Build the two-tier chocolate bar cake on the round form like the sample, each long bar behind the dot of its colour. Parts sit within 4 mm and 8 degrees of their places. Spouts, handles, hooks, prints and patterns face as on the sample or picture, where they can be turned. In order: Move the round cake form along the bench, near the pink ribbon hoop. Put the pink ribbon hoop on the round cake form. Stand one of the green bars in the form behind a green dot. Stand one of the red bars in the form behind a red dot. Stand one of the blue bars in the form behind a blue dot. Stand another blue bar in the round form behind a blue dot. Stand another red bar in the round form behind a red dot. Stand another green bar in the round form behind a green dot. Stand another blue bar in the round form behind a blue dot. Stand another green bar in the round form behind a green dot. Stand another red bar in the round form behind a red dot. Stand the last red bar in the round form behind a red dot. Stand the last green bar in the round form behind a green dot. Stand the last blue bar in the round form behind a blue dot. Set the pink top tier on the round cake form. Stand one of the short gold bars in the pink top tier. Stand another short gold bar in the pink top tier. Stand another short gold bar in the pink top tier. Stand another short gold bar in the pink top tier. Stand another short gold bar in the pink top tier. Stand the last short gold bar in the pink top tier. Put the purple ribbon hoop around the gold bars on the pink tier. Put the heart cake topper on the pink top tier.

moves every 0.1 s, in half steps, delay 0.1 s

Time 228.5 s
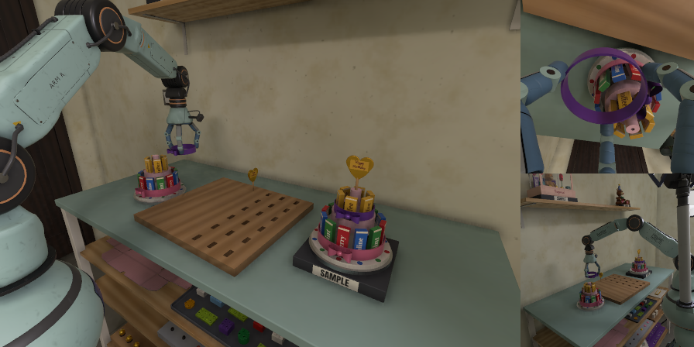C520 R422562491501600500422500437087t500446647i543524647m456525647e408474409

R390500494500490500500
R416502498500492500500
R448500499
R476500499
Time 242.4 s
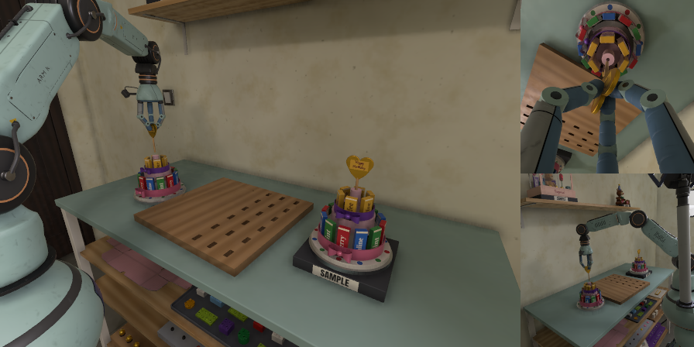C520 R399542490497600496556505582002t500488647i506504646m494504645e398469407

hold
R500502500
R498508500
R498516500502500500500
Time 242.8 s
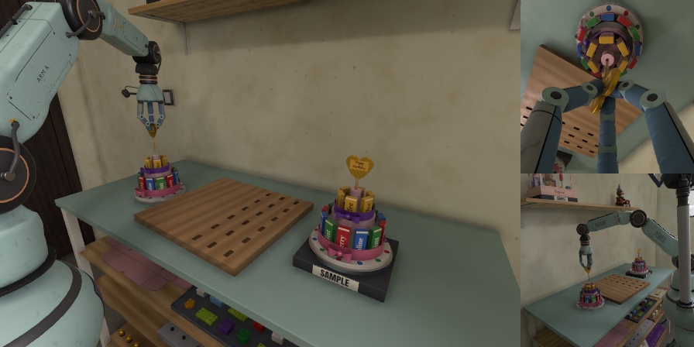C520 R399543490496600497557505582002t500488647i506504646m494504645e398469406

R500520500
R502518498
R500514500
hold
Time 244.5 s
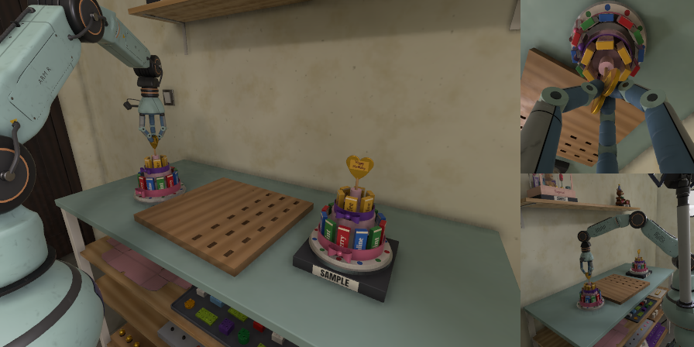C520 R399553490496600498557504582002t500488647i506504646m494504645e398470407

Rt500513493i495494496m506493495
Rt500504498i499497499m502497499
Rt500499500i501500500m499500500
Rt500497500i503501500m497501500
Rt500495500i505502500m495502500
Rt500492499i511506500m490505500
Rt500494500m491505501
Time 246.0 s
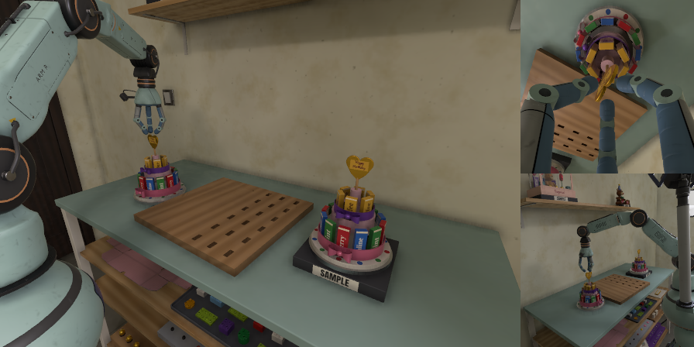C520 R394543490496600498557504582024t500480647i518510647m483510646e394467405

R378506491
R390510492
R436508495
R476504499
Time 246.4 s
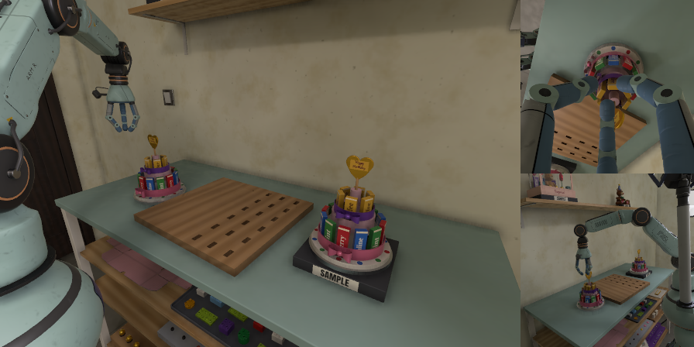C520 R372543488496600498557504582024t500480647i518510647m483510646e386467404

hold
hold
hold
hold
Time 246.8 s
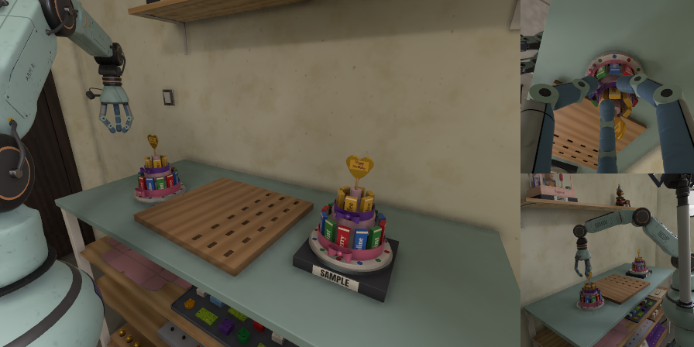C520 R369544488496600498557504582024t500480647i518510647m483510646e385467404

hold
hold
hold
hold
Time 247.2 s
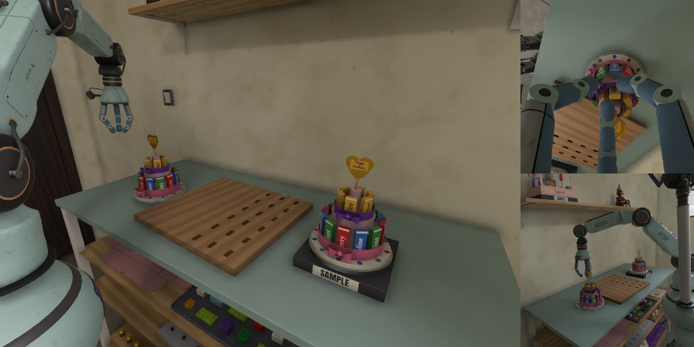C520 R369544488496600498557504582024t500480647i518510647m483510646e385467404

hold
hold
hold
hold
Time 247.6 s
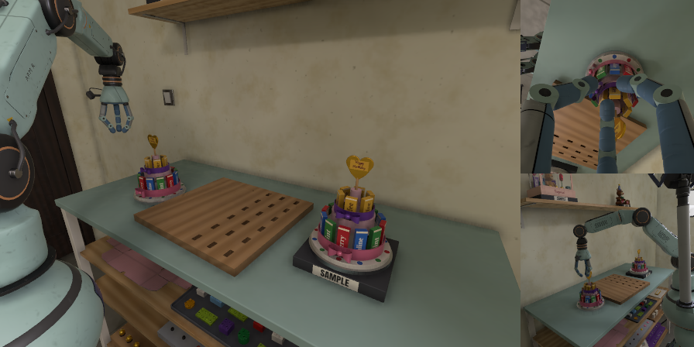C520 R369544488496600498557504582024t500480647i518510647m483510646e385467404

done
